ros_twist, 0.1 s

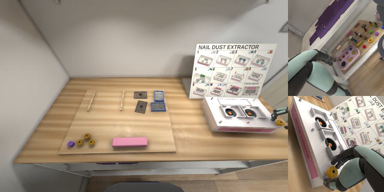R 394 -590 883, 0 0 -100, 89 45 0, 33, tips 13 17 104, 20 62 105, 5 63 105. L 70 331 469, 0 0 -100, -100 0 0, 81, tips 13 10 103, 18 -89 104, 3 -89 105. Base. Head 0 38. Camera 174 -1 1308, 66 0 -75, 0 -100 0

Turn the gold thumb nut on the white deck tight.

right_twist: {linear: {x: 0.000, y: 0.000, z: 0.000}, angular: {x: 0.00, y: 0.00, z: 0.00}}
right_gripper: {position: 0.024}
right_thumb: {thumb_x: 0.000, thumb_y: 0.000, thumb_z: 0.000}
right_index: {index_x: 0.000, index_y: -0.009, index_z: 0.000}
right_middle: {middle_x: 0.000, middle_y: 0.000, middle_z: 0.000}
left_twist: {linear: {x: 0.000, y: 0.000, z: 0.000}, angular: {x: 0.00, y: 0.00, z: 0.00}}
left_gripper: {position: 0.081}
left_thumb: {thumb_x: 0.000, thumb_y: 0.000, thumb_z: 0.000}
left_index: {index_x: 0.000, index_y: 0.000, index_z: 0.000}
left_middle: {middle_x: 0.000, middle_y: 0.000, middle_z: 0.000}
cmd_vel: {linear: {x: 0.000, y: 0.000}, angular: {z: 0.00}}
head: {pan: 0.00, tilt: 0.00}
